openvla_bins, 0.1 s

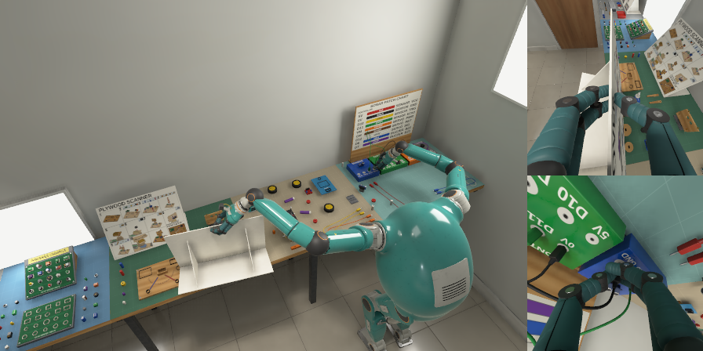R 713 -62 2137, -33 43 84, -31 79 -53, 0, tips 0 -7 144, 12 -5 141, -12 12 147. L -205 224 1429, -72 59 36, -17 -65 74, 0, tips 0 5 145, 12 -11 145, -12 -7 145. Base. Camera 2305, -8 -75 -66

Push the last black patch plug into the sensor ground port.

128 128 128 128 128 128 0 128 128 128 128 128 128 128 128 128 128 128 128 128 128 128 0 128 128 128 128 128 128 128 128 128 128 128 128
